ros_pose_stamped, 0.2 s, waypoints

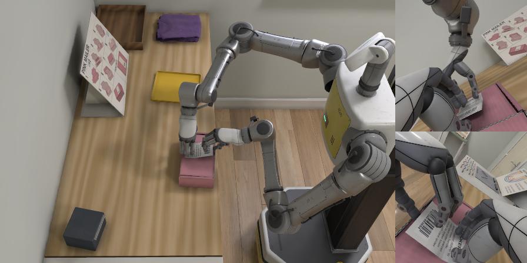R 639 -56 860, 0 0 -100, 12 99 0, 24, tips 15 31 133, 25 72 135, 6 72 134, -11 74 132. L 561 -51 878, 53 -6 -84, -84 -6 -53, 29, tips 15 -26 133, 24 -71 136, 7 -71 135, -11 -72 131. Base. Camera 687 1075 2292, -4 -65 -76, -100 3 3
right_pose: {position: {x: 0.6393, y: -0.0564, z: 0.8602}, orientation: {x: 0.061, y: 0.998, z: -0.001, w: 0.001}}
right_gripper: {position: 0.0243}
right_thumb: {thumb_x: 0.0155, thumb_y: 0.0314, thumb_z: 0.1333}
right_index: {index_x: 0.0247, index_y: 0.0719, index_z: 0.1348}
right_middle: {middle_x: 0.0062, middle_y: 0.0719, middle_z: 0.1343}
right_ring: {ring_x: -0.0110, ring_y: 0.0744, ring_z: 0.1316}
left_pose: {position: {x: 0.5607, y: -0.0506, z: 0.8780}, orientation: {x: -0.692, y: 0.665, z: -0.221, w: 0.172}}
left_gripper: {position: 0.0292}
left_thumb: {thumb_x: 0.0146, thumb_y: -0.0257, thumb_z: 0.1331}
left_index: {index_x: 0.0244, index_y: -0.0713, index_z: 0.1355}
left_middle: {middle_x: 0.0067, middle_y: -0.0709, middle_z: 0.1350}
left_ring: {ring_x: -0.0113, ring_y: -0.0719, ring_z: 0.1309}
base: {forward: 0.0000, left: 0.0000, turn_left: 0.000}

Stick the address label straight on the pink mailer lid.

right_pose: {position: {x: 0.6390, y: -0.0586, z: 0.8520}, orientation: {x: 0.062, y: 0.998, z: -0.007, w: -0.001}}
right_gripper: {position: 0.0373}
right_thumb: {thumb_x: 0.0136, thumb_y: 0.0232, thumb_z: 0.1344}
right_index: {index_x: 0.0247, index_y: 0.0769, index_z: 0.1358}
right_middle: {middle_x: 0.0072, middle_y: 0.0766, middle_z: 0.1364}
left_pose: {position: {x: 0.5583, y: -0.0512, z: 0.8796}, orientation: {x: -0.692, y: 0.665, z: -0.222, w: 0.172}}
left_gripper: {position: 0.0345}
left_thumb: {thumb_x: 0.0136, thumb_y: -0.0227, thumb_z: 0.1341}
left_index: {index_x: 0.0248, index_y: -0.0720, index_z: 0.1362}
left_middle: {middle_x: 0.0067, middle_y: -0.0710, middle_z: 0.1349}
left_ring: {ring_x: -0.0113, ring_y: -0.0725, ring_z: 0.1308}
